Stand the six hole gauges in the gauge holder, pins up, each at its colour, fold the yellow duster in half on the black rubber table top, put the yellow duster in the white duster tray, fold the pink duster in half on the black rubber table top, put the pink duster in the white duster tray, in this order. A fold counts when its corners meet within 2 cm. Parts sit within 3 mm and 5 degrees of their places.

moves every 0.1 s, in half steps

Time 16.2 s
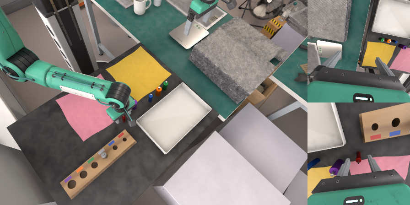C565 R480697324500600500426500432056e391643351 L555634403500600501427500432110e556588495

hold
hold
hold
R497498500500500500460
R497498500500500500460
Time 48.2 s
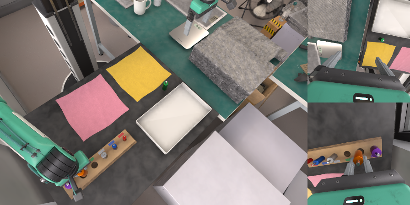C565 R446688266501600501427501431027e369628320 L554634403500600501427500432110e556588495

hold
R500498503
hold
hold
hold
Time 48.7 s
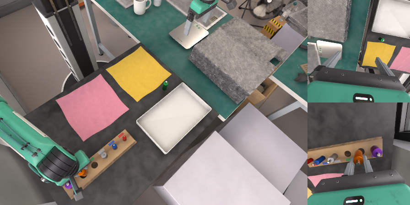C565 R446688266501600501427501431027e370628320 L554634403500600501427500432110e556588495

R496500498
R493502495
R492502494
R492502494
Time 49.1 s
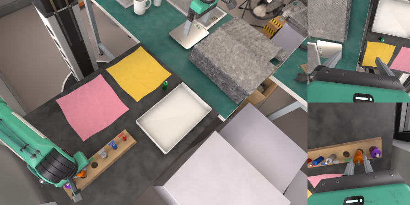C565 R445689265501600501427501431027e369627320 L554634403500600501427500432110e556588495

R494506497
R497508500
R499508501
R499508501
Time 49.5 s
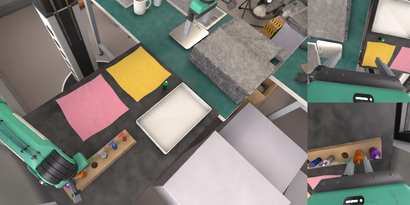C565 R445691265501600501427501431027e369628320 L554634403500600501427500432110e556588495

R499510501
R499510501
R499508501
R499508501
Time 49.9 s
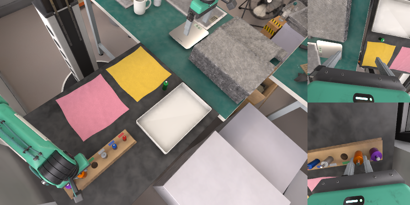C565 R445694265501600501427501431027e370628320 L554634403500600501427500432110e556588495

R499508501
R499508501
R499504501
hold
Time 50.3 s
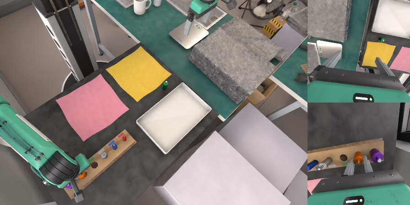C565 R445696265501600501427501431027e371628321 L554634403500600501427500432110e556588495

hold
R499498501500500500517
hold
hold
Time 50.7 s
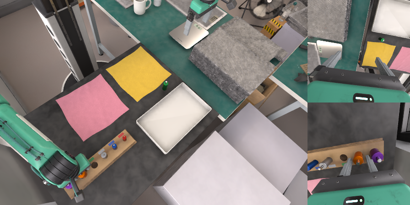C565 R445696265500600501427501431044e371628321 L554634403500600501427500432110e556588495

hold
R499488501
R500468503
R509450516500498500500
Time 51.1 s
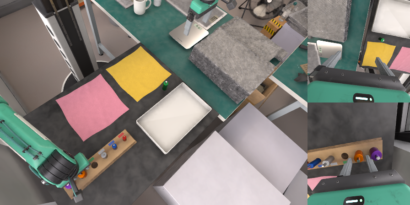C565 R445691265501600501427501431044e370628320 L554634403500600501427500432110e556588495

R527440535500494500500
R542444554500492500500
R554460567500490500500
R562478576500490500500
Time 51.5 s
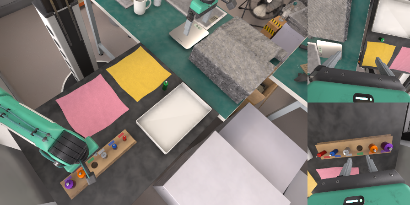C565 R455681278501600500432501427044e372629321 L554634403500600501427500432110e556588495

R565488579500492500500
R565494579501492501500
R563498578501492501500
R565500579500490500500
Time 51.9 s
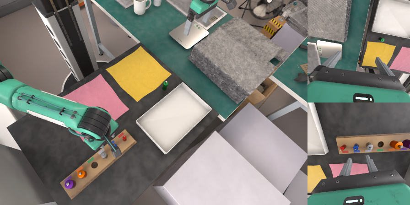C565 R470680295500600500437500423044e382632326 L554634403500600501427500432110e556588495

R563500581500490500500
R563498581500492500500
R565498579500492500500
R565500579501492499500
